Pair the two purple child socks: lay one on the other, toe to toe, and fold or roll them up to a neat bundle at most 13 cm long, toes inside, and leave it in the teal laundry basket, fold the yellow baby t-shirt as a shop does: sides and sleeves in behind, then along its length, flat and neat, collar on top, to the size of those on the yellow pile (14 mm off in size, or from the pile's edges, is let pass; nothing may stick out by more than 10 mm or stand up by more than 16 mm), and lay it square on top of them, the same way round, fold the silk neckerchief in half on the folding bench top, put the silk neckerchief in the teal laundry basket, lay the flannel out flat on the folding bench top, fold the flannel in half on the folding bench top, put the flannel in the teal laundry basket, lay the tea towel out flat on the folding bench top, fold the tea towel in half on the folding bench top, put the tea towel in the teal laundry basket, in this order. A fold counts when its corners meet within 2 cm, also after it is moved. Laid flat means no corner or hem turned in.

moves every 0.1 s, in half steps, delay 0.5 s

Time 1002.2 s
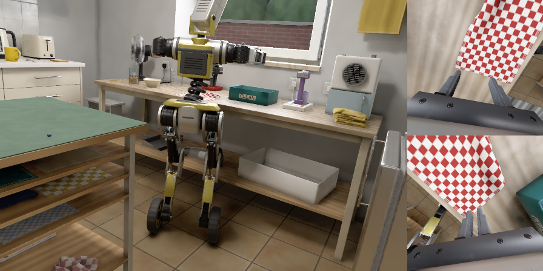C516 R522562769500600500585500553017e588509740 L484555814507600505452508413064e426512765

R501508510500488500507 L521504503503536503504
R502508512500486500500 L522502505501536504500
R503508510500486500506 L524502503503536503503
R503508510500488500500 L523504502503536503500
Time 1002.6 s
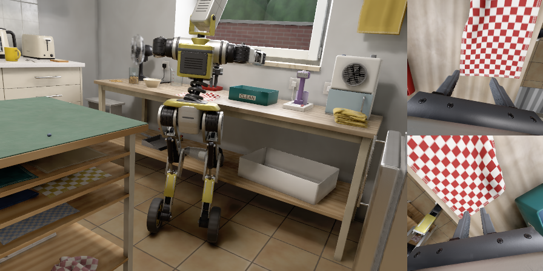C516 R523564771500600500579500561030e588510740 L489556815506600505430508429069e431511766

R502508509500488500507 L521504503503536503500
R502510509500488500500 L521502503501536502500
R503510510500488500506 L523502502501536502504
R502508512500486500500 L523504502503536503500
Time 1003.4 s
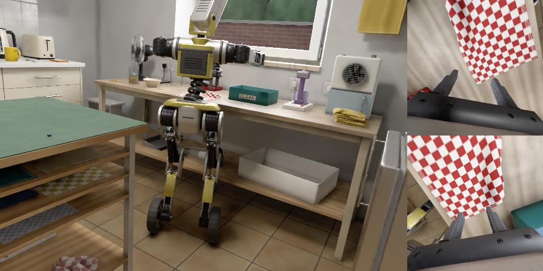C516 R524568775500600499566500575056e586511740 L498557816505600505403506476080e441510767

R502506509500490500500 L518502503500530503500
R501504507500492500500 L513502502500522503500
R501504504500494500500 L508502501501514502500
hold
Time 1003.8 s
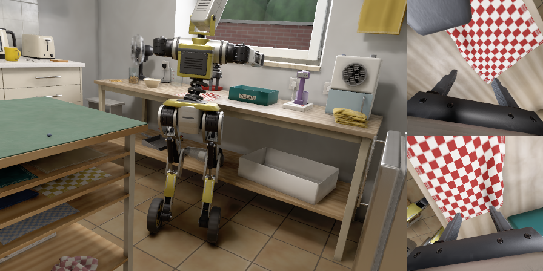C516 R524570777500600500559500581068e586512740 L503558816504600506400504504084e446509767

R500500500500500500503
hold
hold
hold
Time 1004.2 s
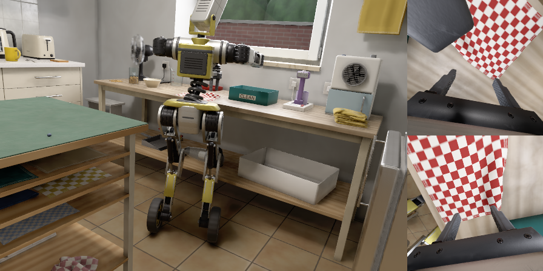C516 R524571779500600500553501584068e586513740 L506559817503600506402502521084e450509766

hold
R496508493
R494516487
R490522482
R489526481
R488526479e496508501
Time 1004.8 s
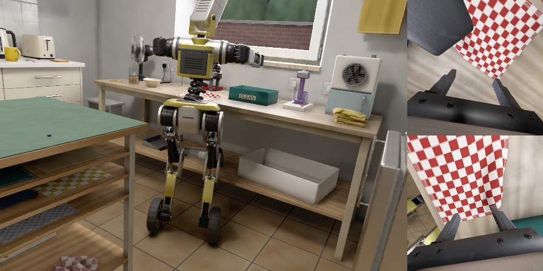C516 R524571779500600500553501584071e586513740 L506559817503600506402502522084e450509766

R490526482e496506501
R493524485
R495522488
R498518494
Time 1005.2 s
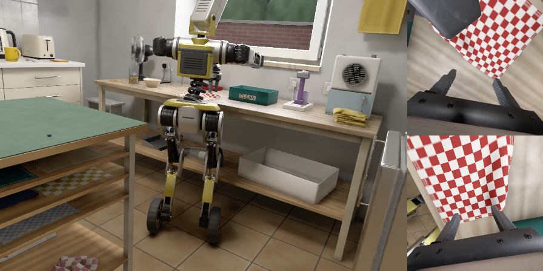C516 R523575776500600500553500584071e585515740 L506559817503600506402502521084e450509766

R500516500
R500514500
R500512500
R500510500
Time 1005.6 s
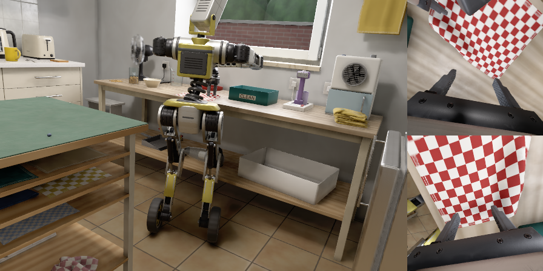C516 R521580772500600500554500584071e585517740 L506559817503600506402502521084e450509766

hold
R500504500500500500497
R500504500500500500508
hold
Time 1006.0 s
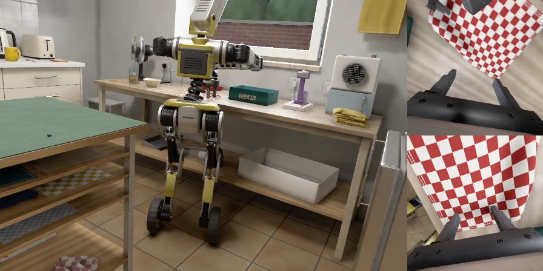C516 R521583772500600500553501584071e585519740 L506559817503600506402502521084e450509766

hold
hold
hold
R500504497500500500492
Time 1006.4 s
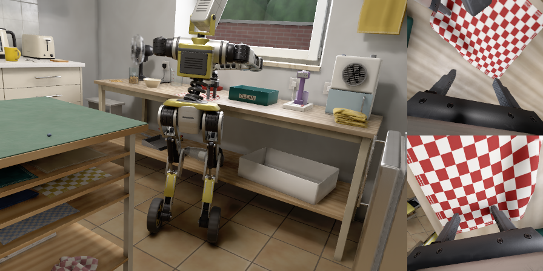C516 R521584772500600500554500584069e585519740 L506559817503600506402502521084e450509766

R498504494500500500490
R496504493500500500494
R496504493499500498490
R496504493
R496504493500500500492
R495504491
R495504491500500500494
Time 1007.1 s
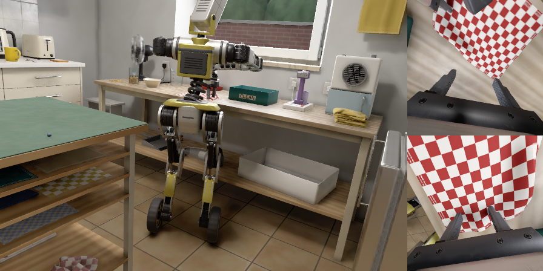C516 R520584771500600500553500584056e585519740 L506559817503600506402502521084e450509766

R495504491
R496504493500500500493
R495504491
R495504491500500500494
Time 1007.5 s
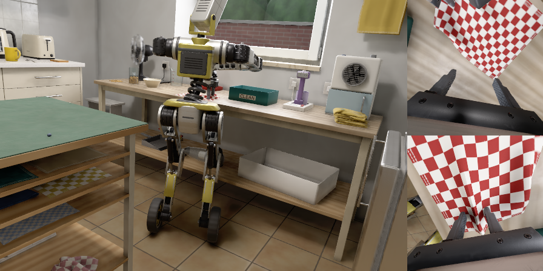C516 R519584770500600500554500584041e584519740 L506559817503600506402502521084e450509766

R495504491
R496504493500500500493
R497504490
R496504493
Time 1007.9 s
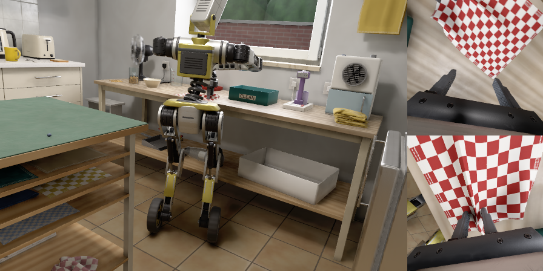C516 R518584769500600500554500584028e584519740 L506559817503600506402502521084e450509766

R498504494
hold
hold
R500504497497500500503
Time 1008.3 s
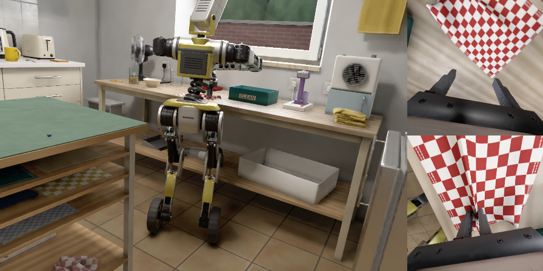C516 R518584767500600500554500584014e584520740 L506559817503600506402502521084e450509766

R500504497497500500503
hold
R499504498500500500497
hold
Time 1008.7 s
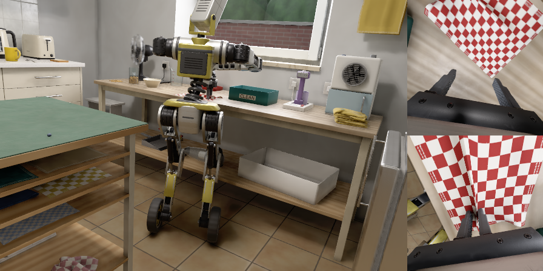C516 R517584766500600500554500584014e584520740 L506559817503600506402502521084e450509766

hold
hold
hold
hold
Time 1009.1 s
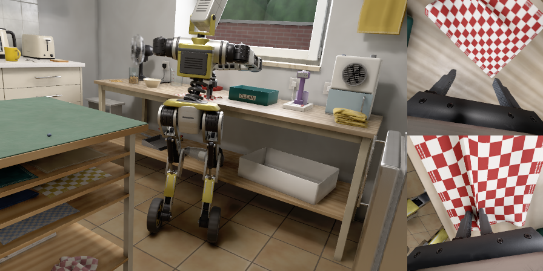C516 R517584766500600500554500584016e584520740 L506559817503600506402502521084e450509766

R500504497
R498504494
R496504493
R495504491500498500497
R495504491
R495504491
R495504491
R495504491
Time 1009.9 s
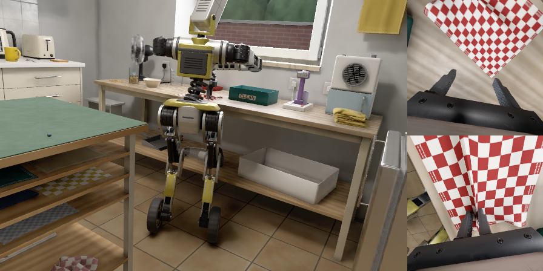C516 R517584766500600500554500584014e584520740 L506559817503600506402502521084e450509766

hold
hold
hold
R500500497500500500504
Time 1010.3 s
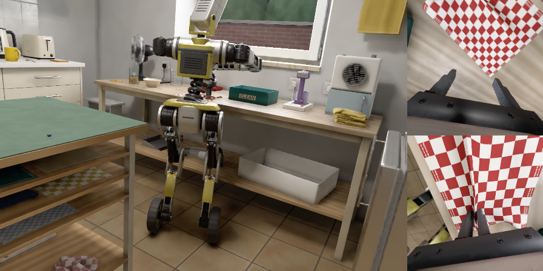C516 R516584764500600500553500585011e583520740 L506559817503600506402502521084e450509766

R500496497500500500507
R500490500
R500484500
R500482500
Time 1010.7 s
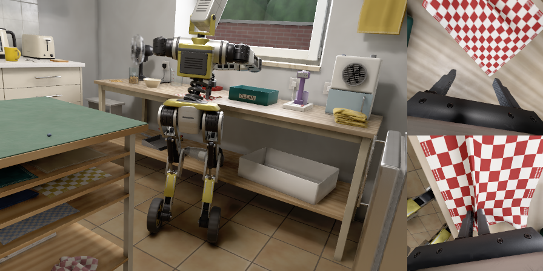C516 R515584764500600500553500585011e583520740 L506559817503600506402502521084e450509766

R501482502500500500503
R504480505
R505476506
R508474509
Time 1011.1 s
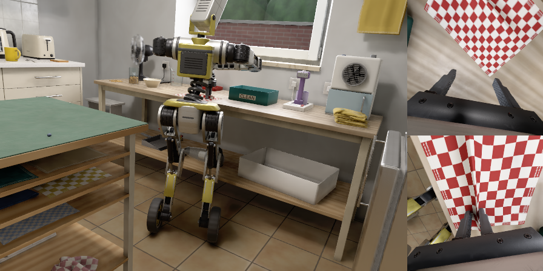C516 R515582763500600500553500585018e583519740 L506559817503600506402502521084e450509766

R512474511
R514480514
R516486515
R521494522
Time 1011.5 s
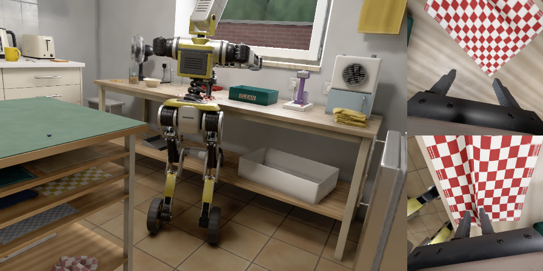C516 R516578764500600500553500585021e584517741 L506559817503600506402502521084e450509766

R526500528e512492495
R531506534e512490495
R533506535e509498495
R527506529e510502494
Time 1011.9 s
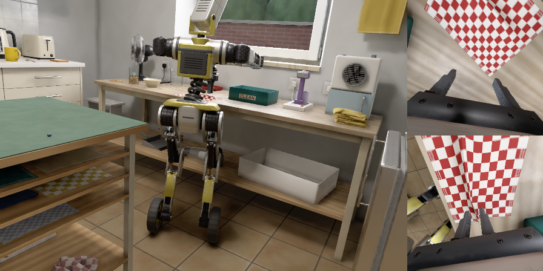C516 R519573767500600500553500585021e586515740 L506559817503600506402502521084e450509766

R520506520
R512502511 L500500500
hold
R500500500
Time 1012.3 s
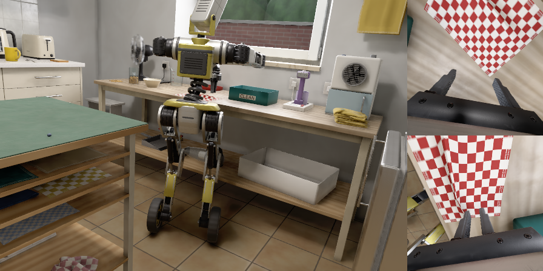C516 R525574774500600500553500585021e588513739 L506558817504600506402502521084e450509766

hold
hold
hold
hold
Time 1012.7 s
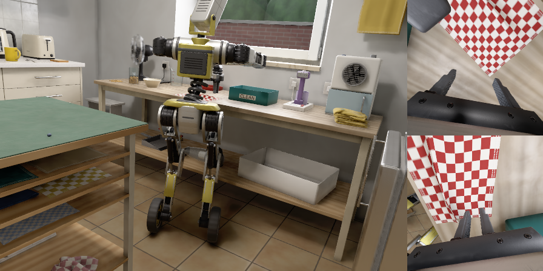C516 R528574776500600500553500585021e589514738 L506558817503600506402502521084e450509766

hold
R497500500
hold
R500500500
hold
R503506500
R504514499
R507522499
R508524501
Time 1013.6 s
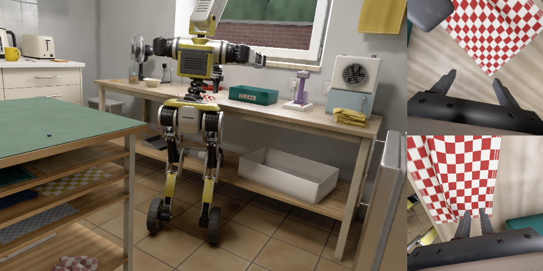C516 R528574776500600500553500585021e589514739 L506559817503600506402502521084e450509766

R508524501
R507522499
R507520499
R503516500
R501514502
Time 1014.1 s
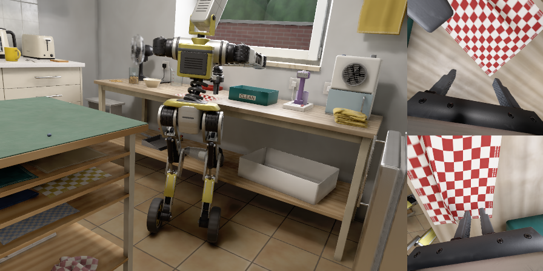C516 R529578776500600500553500585021e590516738 L506559817503600506402502521084e450509766

R500512500
R503508503
R506504510
R509504516
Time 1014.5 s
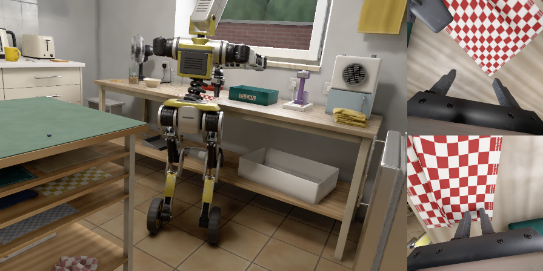C516 R530582776500600500553500585021e590518737 L506559817503600506402502521084e450509766

R510504521
R510504521
R510504521
R510504521
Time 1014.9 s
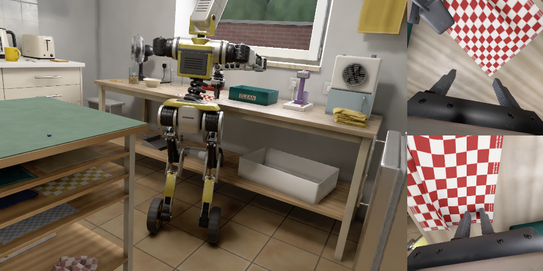C516 R531584777500600500553500585021e590519737 L506558817503600506402502521084e450509766

R512504521
R511504519
R511504519
R510504521
